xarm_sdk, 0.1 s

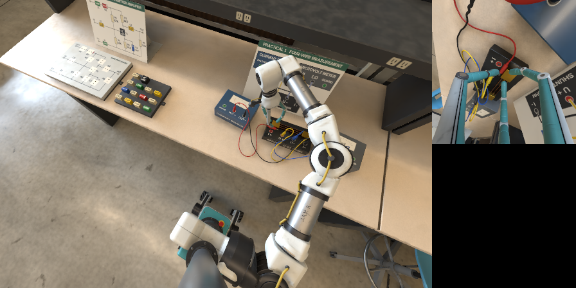R 657 -30 89, 1 -38 -93, 99 10 -3, 28, tips 0 -20 200, 18 10 200, -17 10 199. Base. Camera 161 24 850, 31 18 -93, 48 -88 0
arm.set_servo_cartesian([657.3, -30.2, 89.3, -177.9, 22.2, 96.7])
arm.set_gripper_position(134)
arm.move_thumb(0.0, -20.2, 199.6)
arm.move_index(17.8, 10.2, 199.6)
arm.move_middle(-17.3, 9.8, 199.4)
base.move(0.0, 0.0, 0.0)

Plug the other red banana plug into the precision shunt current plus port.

arm.set_servo_cartesian([656.8, -30.2, 69.6, -177.9, 22.2, 96.8])
arm.set_gripper_position(135)
arm.move_thumb(0.0, -20.7, 199.2)
arm.move_index(18.2, 10.2, 199.5)
arm.move_middle(-17.4, 9.8, 199.4)
